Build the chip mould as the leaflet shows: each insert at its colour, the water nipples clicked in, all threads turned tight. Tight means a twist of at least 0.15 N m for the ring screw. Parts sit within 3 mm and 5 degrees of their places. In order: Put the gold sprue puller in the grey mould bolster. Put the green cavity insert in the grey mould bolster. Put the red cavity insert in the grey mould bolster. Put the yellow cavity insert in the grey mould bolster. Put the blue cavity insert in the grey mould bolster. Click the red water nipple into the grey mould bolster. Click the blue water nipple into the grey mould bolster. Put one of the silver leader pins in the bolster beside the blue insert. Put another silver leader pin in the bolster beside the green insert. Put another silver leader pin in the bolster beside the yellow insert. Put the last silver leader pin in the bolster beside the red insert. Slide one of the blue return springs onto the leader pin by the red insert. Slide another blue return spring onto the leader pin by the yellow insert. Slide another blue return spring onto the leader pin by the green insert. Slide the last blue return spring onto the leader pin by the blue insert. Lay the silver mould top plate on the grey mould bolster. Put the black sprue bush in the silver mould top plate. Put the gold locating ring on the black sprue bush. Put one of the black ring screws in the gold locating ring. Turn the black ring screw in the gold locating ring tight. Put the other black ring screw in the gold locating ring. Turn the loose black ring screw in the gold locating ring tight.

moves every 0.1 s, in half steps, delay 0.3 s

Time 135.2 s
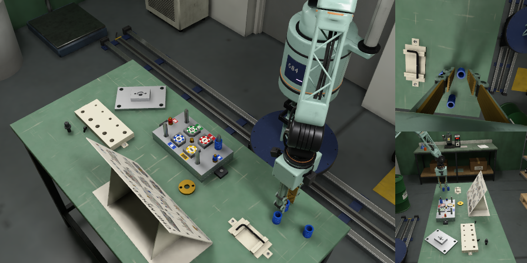C548 R567791433500600500575500566043e588609497

R500500500500500500460
R500500500500500500460
R500500500500500500469
hold
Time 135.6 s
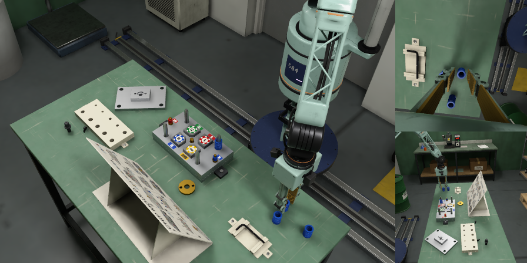C548 R567791433500600500575500566031e588609497

hold
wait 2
R500490500
R496478502
R475458515
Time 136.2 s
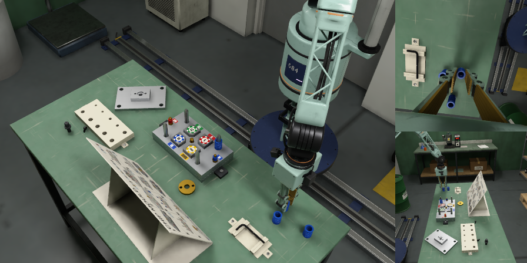C548 R567791433500600500575500566027e588609497

R451446529
R428444544
R415450551
R407460554
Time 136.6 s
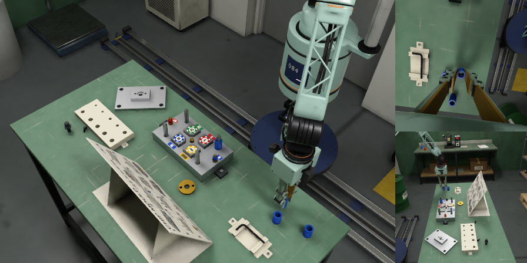C548 R562783436499600500575501566027e586604503

R405462554
R405464554
R405464554
R405464554
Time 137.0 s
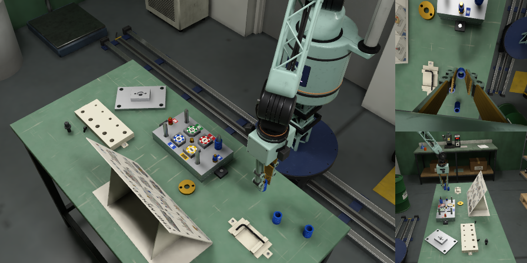C548 R543774447501600499575500566027e575597514

R405464554
R405464554502500502500
R405466556
R405470556
